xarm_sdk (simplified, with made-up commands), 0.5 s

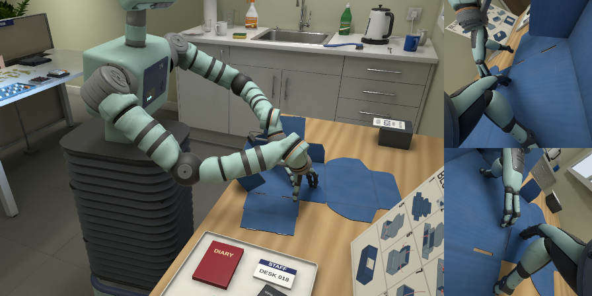R 626 -112 23, 9 -11 -99, 42 91 -6, 81, tips 13 -16 100, 17 93 102, 3 95 102. L 547 -7 -2, 2 -1 -100, -69 73 -2, 81, tips 13 31 89, 18 -110 89, 3 -111 91. Base. Camera 615 -1030 658, -23 85 -48, 97 26 -1
right.set_servo_cartesian([626.3, -111.9, 23.4, -176.3, 7.7, 155.7])
right.set_gripper_position(850)
right.move_thumb(12.7, -15.9, 100.0)
right.move_index(16.9, 93.1, 101.7)
right.move_middle(3.4, 95.0, 102.5)
left.set_servo_cartesian([546.9, -6.6, -2.2, -178.8, 0.3, -136.7])
left.set_gripper_position(850)
left.move_thumb(12.7, 31.3, 88.6)
left.move_index(18.0, -110.4, 89.4)
left.move_middle(3.4, -110.7, 90.7)
base.move(0.0, 0.0, 0.0)

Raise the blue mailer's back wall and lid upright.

right.set_servo_cartesian([633.8, -116.8, 75.8, -178.9, 7.6, 167.7])
right.set_gripper_position(649)
right.move_thumb(12.6, 0.0, 104.0)
right.move_index(17.5, 73.8, 105.2)
right.move_middle(3.5, 72.0, 105.1)
left.set_servo_cartesian([546.3, -4.6, -10.1, -180.1, 0.1, -136.7])
left.move_thumb(12.2, 29.3, 90.4)
left.move_index(17.8, -109.6, 89.2)
left.move_middle(3.9, -98.4, 97.1)
base.move(0.2, 0.0, 0.0)
